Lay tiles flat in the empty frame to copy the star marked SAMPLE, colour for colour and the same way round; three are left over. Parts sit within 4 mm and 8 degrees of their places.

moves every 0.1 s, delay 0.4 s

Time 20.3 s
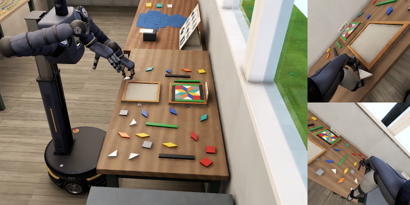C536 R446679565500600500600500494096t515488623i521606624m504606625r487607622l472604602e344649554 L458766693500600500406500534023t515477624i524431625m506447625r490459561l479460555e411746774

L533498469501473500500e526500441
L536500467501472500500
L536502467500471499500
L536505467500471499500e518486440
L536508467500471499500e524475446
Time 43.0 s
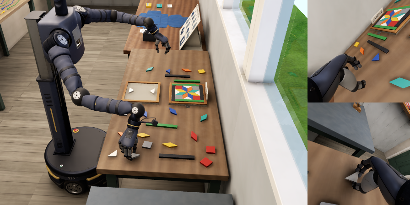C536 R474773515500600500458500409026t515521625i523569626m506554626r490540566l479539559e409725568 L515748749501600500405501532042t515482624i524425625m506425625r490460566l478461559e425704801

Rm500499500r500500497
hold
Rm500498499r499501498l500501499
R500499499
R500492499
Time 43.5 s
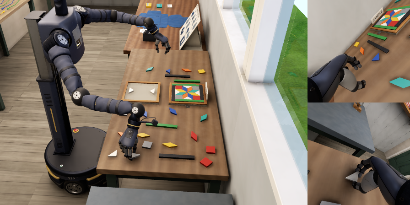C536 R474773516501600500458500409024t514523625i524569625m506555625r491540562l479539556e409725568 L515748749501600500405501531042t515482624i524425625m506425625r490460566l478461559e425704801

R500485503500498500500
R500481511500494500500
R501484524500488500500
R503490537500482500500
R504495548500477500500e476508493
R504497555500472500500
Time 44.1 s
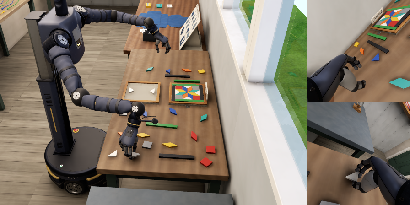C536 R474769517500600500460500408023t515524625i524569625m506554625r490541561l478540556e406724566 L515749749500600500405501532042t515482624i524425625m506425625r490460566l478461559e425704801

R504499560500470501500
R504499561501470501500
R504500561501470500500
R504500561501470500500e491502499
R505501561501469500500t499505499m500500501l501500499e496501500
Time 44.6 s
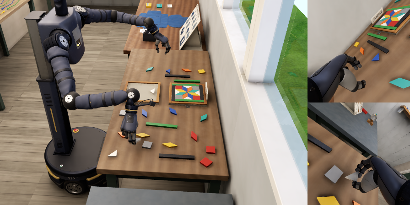C536 R476764539500600499499499400023t515524625i524569625m506554625r490541561l478540556e395729564 L515749749500600500405500532042t515482624i524425625m506425625r490460566l478461559e425704801

R505501561501469500500e500502502
R505502561501470500500e503503504
R505501561500470500500
R505501560500470500500
R504502560501470500500
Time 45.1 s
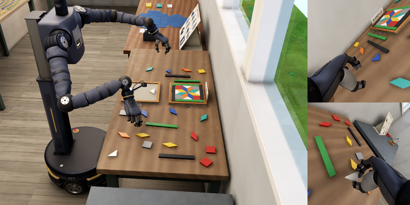C536 R478763572500600499552500415023t515524625i524569625m506554625r490541561l479540555e391732564 L515748749501600500405501532042t515482624i524425625m506425625r490460566l478461559e425704801

R504503560501470500500
R504503560501470500500
R505503560501470500500e518503512
R505503560501470500500e521502513
R504504560501470500500
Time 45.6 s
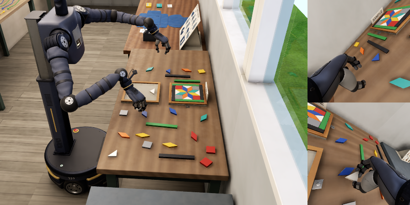C536 R480763604500600499589500455023t515524625i524569625m506555626r490541561l479540555e395735569 L515749749501600500405501531042t515482624i524425625m506425625r490460566l478461559e425704801

R504505560501470500500
R505505560501470499500
R505505560501470500500
R504505556500472500500
R504505549500476500500
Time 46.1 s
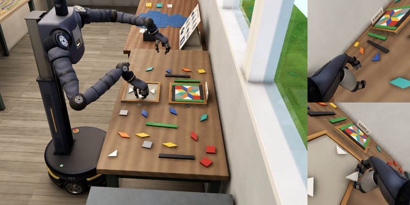C536 R482765636499600500600501509023t515524625i524569625m506555626r490541561l479540555e406738578 L515749749501600500405501532042t515482624i524425625m506425625r490460566l478461559e425704801

R503504538501481500500
R502503525501487500500
R501503514501492500500t500505499m500499499
R501502507
R500501503
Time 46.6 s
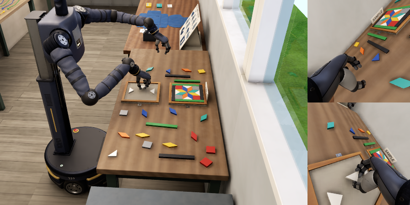C536 R485767665500600499583501555023t515524625i524569625m506555626r490541561l479540555e418738591 L515749749501600500405501531042t515482624i524425625m506425625r490460566l478461559e425704801

R500501501500500500500
hold
hold
hold
hold
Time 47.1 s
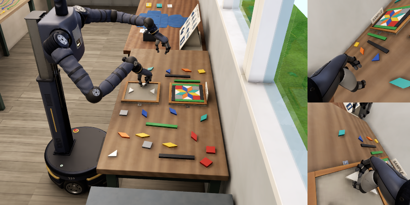C536 R485767671500600500577500564023t515524625i524569625m506554625r490541561l479540555e420738593 L515748749501600500405501532042t515482624i524425625m506425625r490460566l478461559e425704801

R500504500
R499506501
R499507501
R500506500
R500505500
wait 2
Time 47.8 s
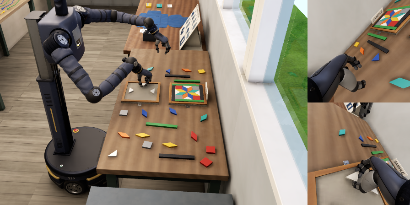C536 R485769671500600500577500564023t515524625i524569625m506554625r490541561l479540555e419738593 L515749749501600500405501532042t515482624i524425625m506425625r490460566l478461559e425704801

R500502500
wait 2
Rt500502500i499498500
Rt500499500i500499500
Rt500498500i500502500m500502500
Rt500497500i500503500m500503500
Rt500496500i500505500m500505500
Rt500492500i500508500m500514500r500500501l500500501
Rt500491500i500510500m500520500r500500502l500500502
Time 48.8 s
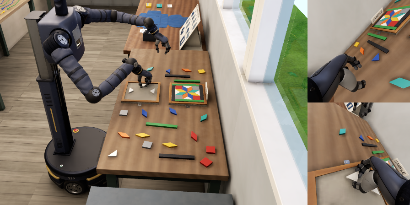C536 R485770671500600500577500564024t515523625i524569626m506554625r490541561l479540555e419739593 L515748749501600500405501532042t515482624i524425625m506425625r490460566l478461559e425704801

R500502500t500492500i499510500m500516501
Rm500508500r500500502l500500502
Rt500498499m500502500r500500502l500500502
R500499501t500503500i500504500r500500502
R500493501t500506500i501497500r500499503l501499502
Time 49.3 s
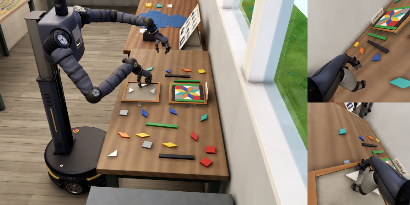C536 R485770671500600500577500564047t515514625i524579625m506574625r490541562l478540556e419739593 L515748749501600500405501532042t515482624i524425625m506425625r490460566l478461559e425704801

R500487497i501496500
R498484489500502500500
R496485480500505500500i500499500m500499500
R494487472500508500500t500504500i500499500m500498500r500501498l500500499
R494492472500508500500t500501500i500499500m500499500r500501500l500501500
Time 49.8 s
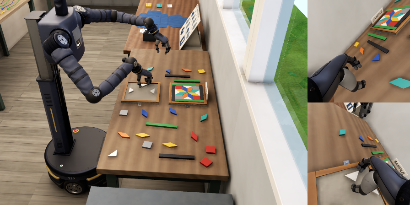C536 R485767671500600500577500564045t515517624i524579625m506576625r490540566l479539559e420738593 L515749749501600500405501532042t515482624i524425625m506425625r490460566l478461559e425704801

R496497479500506500500i500498500m500501500l500500501
R498500488t500498500r500500501l500500501
R499501494500501500500t500499500
R499502497
hold
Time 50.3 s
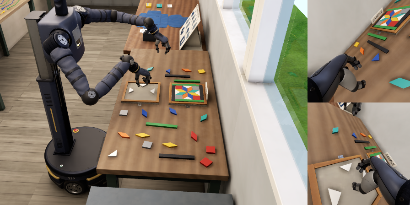C536 R482761659500600500584500555041t515519624i524576625m506574625r490541566l479539559e415736584 L515748749501600500405501532042t515482624i524425625m506425625r490460566l478461559e425704801

hold
hold
hold
R500501501e497511512
Re492521521
Re490523525
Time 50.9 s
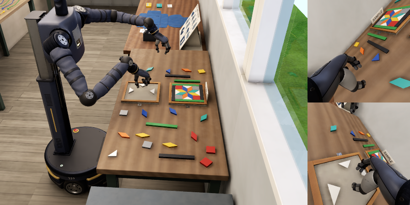C536 R482761657500600500584500554042t515518624i524576625m506576625r490541566l478539560e414736583 L515748749501600500405501531042t515482624i524425625m506425625r490460566l478461559e425704801

Re491521526
Re494515521
hold
hold
R500501497500501500500
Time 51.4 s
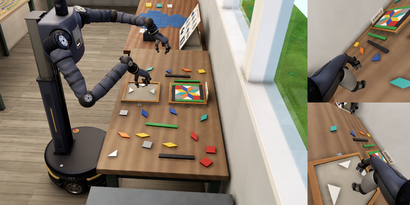C536 R482761658500600501584500554042t515518624i524576625m506576625r490541566l478539560e409745593 L515748749501600500405501532042t515482624i524425625m506425625r490460566l478461559e425704801

R498500488500504500500
R495499476500507500500
R491497461500511500500
R489497449500514501500
R487497442500516501500
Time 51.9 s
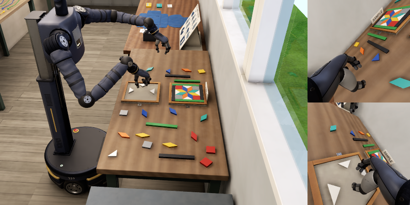C536 R482761656500600500586500552042t515518624i524576625m506576625r490541566l478539560e407747594 L515749749501600500405501532042t515482624i524425625m506425625r490460566l478461559e425704801

R486498439500516500500
R486499437499517500500
R487499436499518500500
R487500436500518500500e466487477
R486501437500517500500e466487480
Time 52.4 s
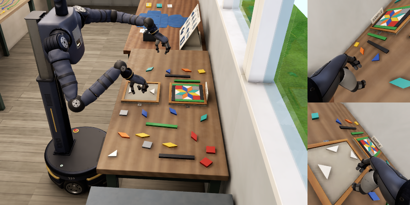C536 R476759629500600501596500529042t515519624i524576625m506576625r490541566l478539560e393745579 L515748749501600500405501532042t515482624i524425625m506425625r490460566l478461559e425704801

R486502437499517501500e468486482
R487503437499517501500e471487485
R487504437499517500500
R486505436499518500500
R486505436500518500500
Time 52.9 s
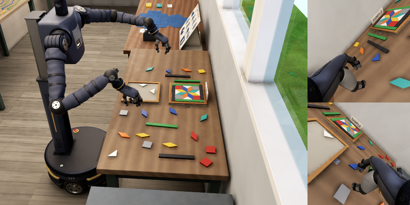C536 R469758595500600501600500497042t515519624i524576625m506576625r490541566l478539560e374738567 L515748749501600500405501532042t515482624i524425625m506425625r490460566l478461559e425704801

R487506436500517500500
R487507437499517500500
R486508437499518500500
R486510437499518501500
R487510438499517501500
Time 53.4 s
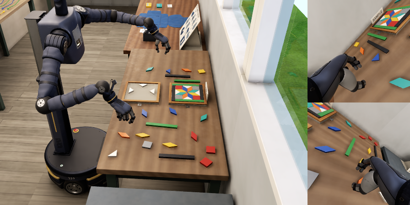C536 R461760561500600501594500465042t515519624i524576625m506576625r490541566l478539560e361734564 L515748749501600500405501532042t515482624i524425625m506425625r490460566l478461559e425704801

R489509444499515500500
R490508453499513500500
R493507467499509500500
R496504479499506500500
R498503488
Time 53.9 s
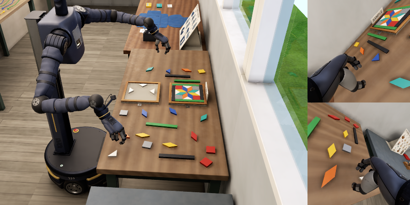C536 R454764528500600501579500438042t515519624i524576625m506576625r490541566l478539560e359733563 L515748749501600500405501531042t515482624i524425625m506425625r490460566l478461559e425704801

R499502494500502500500
R500501498500501500500
R500501500
hold
hold
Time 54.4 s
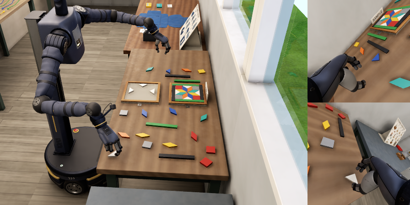C536 R452766517500600500572500430042t515519624i524576625m506576625r490541566l478539560e360732562 L515748749501600500405501532042t515482624i524425625m506425625r490460566l478461559e425704801

hold
R501507501t500502500i500499500m500499500
R501513502t501505500i500498500m500498500r500500498l501500498
R501515502t500502500i500499500m500499500r500499500l501500500
R501514501t500504500i500498500m500498500r500500498l500500498
R501511500t500499500i500499500m500499500r500500501l500500501
R500508500
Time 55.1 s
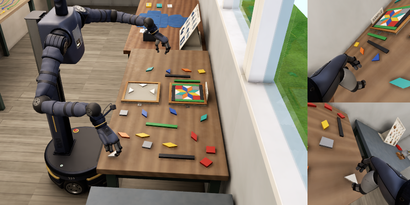C536 R452768518500600500572500430041t515519624i524575625m506575625r490541566l478539560e360733563 L515748749501600500405501532042t515482624i524425625m506425625r490460566l478461559e425704801

Rt500498500
R499503500
Rt500498500
hold
R500503500
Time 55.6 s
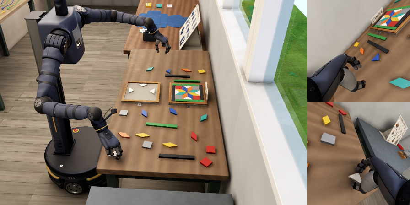C536 R453773518500600500572500430037t515522624i524573625m506573625r490540566l479539560e361735564 L515748749501600500405501532042t515482624i524425625m506425625r490460566l478461559e425704801

Rt500497500
Rt500503500i500496500m500496500
Rt500504500i500495500
Rm500496500
Rt500504500i500495500m500496500
Rt500504500i500495500m500496500
Rt500504500i500495500m500496500
Rt500505500i500495500m500496500
Rt500505500i500495500m500496500
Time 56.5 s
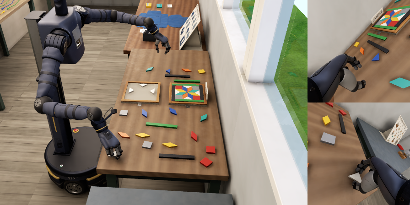C536 R453773518500600500572500430031t515523624i524569625m506569625r490540566l479539560e361735564 L515748749501600500405501532042t515482624i524425625m506425625r490460566l478461559e425704801

Rt500506500i500495500m500495500
Rt500502500i500494500m500495500
Rt500506498i499498499m500499499r500500499l500500499
Rt501509498i499498499m500499499r500500497l500500497
Ri499499499
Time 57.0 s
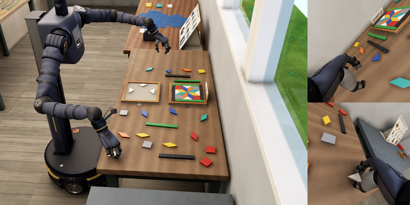C536 R452773518500600500572500430022t515525625i524562626m506563625r490540566l479539560e361735564 L515748749501600500405501532042t515482624i524425625m506425625r490460566l478461559e425704801

Rt501510498i500497499m500497499r500500497
Rm500496499r500500497l501501498
hold
Ri499496499r500501497l501501498
R500502499
R500495499l500501498
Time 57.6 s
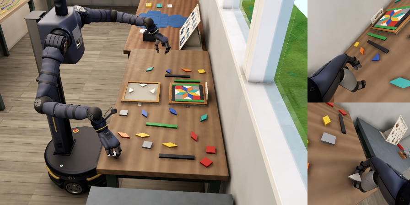C536 R453773518500600500572500430020t515527625i524560625m506563625r490540562l479540556e361735564 L515748749501600500405501532042t515482624i524425625m506425625r490460566l478461559e425704801

R500488501500499500500
R502482508500495500500
R504482517500491500500
R507486531500484500500
R510492544500476500500
R513496554500470500500
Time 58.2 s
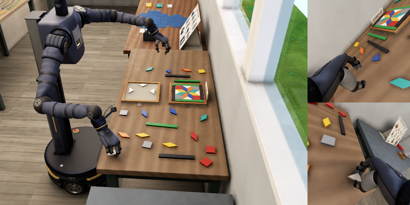C536 R453768519500600500574500432020t515527625i524561626m506563625r490541559l479541554e360733563 L515748749501600500405501532042t515482624i524425625m506425625r490460566l478461559e425704801

R514497560500468500500
R514499563501466500500
R514500563501466500500
R515500563501466500500
R515500563501466499500
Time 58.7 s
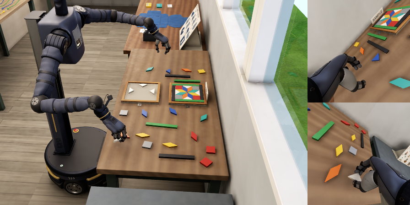C536 R458763543500600499595500470020t515527625i524561626m506563625r490541559l479541553e358731562 L515748749501600500405501531042t515482624i524425625m506425625r490460566l478461559e425704801

R515501563501466499500
R515502563501466500500
R515503562501466500500
R515504562501466500500
R515504563501466500500
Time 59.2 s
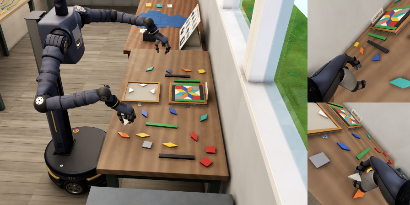C536 R466763576500600499595500532020t515527625i524561626m506563625r490541559l479541553e366729559 L515748749501600500405501531042t515482624i524425625m506425625r490460566l478461559e425704801

R515504563501466499500
R515505563501466499500
R514506562500467500500
R513505555500471500500
R510504546500476500500
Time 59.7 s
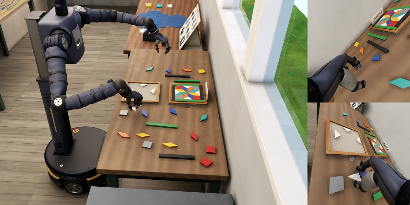C536 R473765609500600500558500581020t515527625i524561626m506563625r490541559l479541553e388733565 L515748749501600500405501531042t515482624i524425625m506425625r490460566l478461559e425704801

R507504533501482500500
R504503521501488500500
R502502511501494500500
R501502505500498499500
R501501502
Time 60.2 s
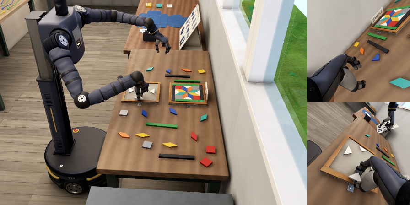C536 R480767636500600500513500599020t515527625i524561626m506563625r490541559l479541553e410736580 L515749749501600500405501531042t515482624i524425625m506425625r490460566l478461559e425704801

R500501501500500500500
R500501500
hold
hold
R500501500
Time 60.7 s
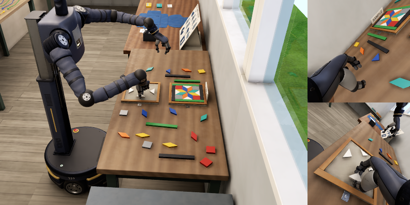C536 R480767639500600500507500600020t515527625i524561626m506563625r490541559l479541553e413736583 L515748749501600500405501532042t515482624i524425625m506425625r490460566l478461559e425704801

R499502501
R499503502
R500504501
R500505500
R500506500
R500505500
R500503500
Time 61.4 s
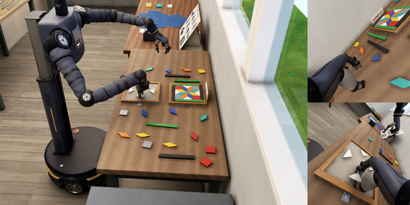C536 R480768640500600500507500600020t515527625i524561626m506563625r490541559l479541553e412737583 L515748749501600500405501532042t515482624i524425625m506425625r490460566l478461559e425704801

hold
hold
hold
Rt500504499i500498499m500498499
Rt499500500i500499500m500499500
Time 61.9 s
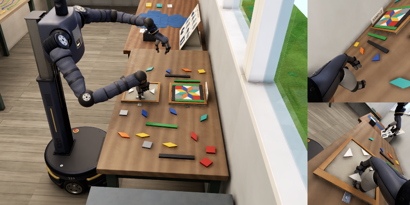C536 R480770640500600500507500600020t515527625i524561626m506563625r490541559l479541553e412737583 L515748749501600500405501532042t515482624i524425625m506425625r490460566l478461559e425704801

Rt500498500i500502500m500502500
Rt500497500i500503500m500503500
Rt500497500i500505500m500504500
Rt500497500m500504500
Rt500501500i500505500m500503500r500500502l500499502
Rr500499505l500498503
R500499500
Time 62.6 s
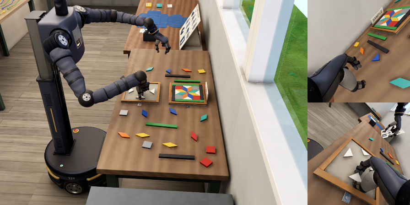C536 R480770640500600500507500600025t515524625i524563626m506565626r490541559l479541553e412737583 L515748749501600500405501532042t515482624i524425625m506425625r490460566l478461559e425704801

R500494500r500500504l501499503
R500488500t500501500i499500500r500500502l500500502
R500484500r500500502
R500485500l500500502
R500488500
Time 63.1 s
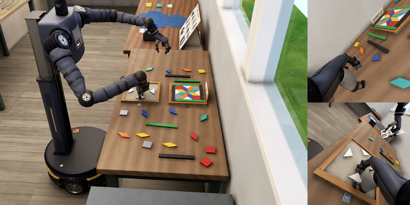C536 R480769640500600500507500600029t515524625i524569626m506568626r490540564l478539556e412737583 L515748749501600500405501532042t515482624i524425625m506425625r490460566l478461559e425704801

R500492500
hold
hold
hold
Rt500499500i500502500m500499499
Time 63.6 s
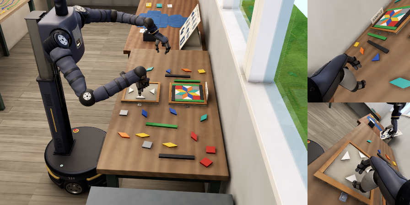C536 R480761640500600500507500600028t515525625i523568626m506568626r490540566l479539559e414735582 L515748749501600500405501532042t515482624i524425625m506425625r490460566l478461559e425704801

Rt500491501i499511502m499492494
Rt500478502i497524502m499481478
Rt500469500i496531499m500476461
Rt500471497i494526496m500485459
Ri495514496m501495472
Ri496505498m501499490
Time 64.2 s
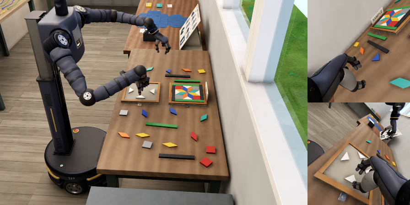C536 R480761640500600500507500600038t515516626i522580628m506559618r490540566l479539560e414735582 L515748749501600500405501532042t515482624i524425625m506425625r490460566l478461559e425704801

Rm500500496
Rm500500498
R501500496500502501500t500508501i499489501
R502499489501507503500t500511501e497500497
R504499479502512505500t500513501i500487501
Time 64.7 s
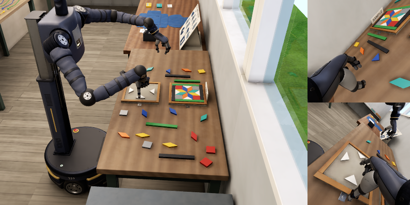C536 R480761640500600500507500600072t515488623i515605624m506543576r490540566l479539560e414735582 L515748749501600500405501532042t515482624i524425625m506425625r490460566l478461559e425704801

R506500471502517507500t500511497i500487489
R507502465503520509500t500511491i500487485
R508505461504522509500t501514483i501489484
R508509458505523509500i502490491
R508512458506524509500t501511490i501496496
R507515461507522508500t500504496i501497499
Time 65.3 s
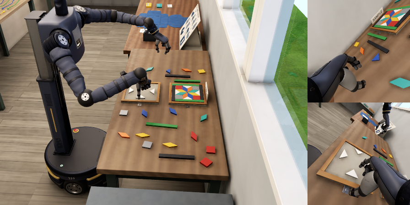C536 R482760630492600503527499596045t515504623i515585621m506544575r490540566l479539560e411734578 L515748749501600500405501532042t515482624i524425625m506425625r490460566l478461559e425704801

R506515466506519506500t500503499i500498500
R505514473504515505500i500498500m500500499
R503511482503511503500t500502499i500497499m500500497r500500497l500500498
R502507490502506501500t500499500i500499500m500500499r499500500l501500500
R501504495501503500500t500502499i500497499m500500499r500500499l500500499
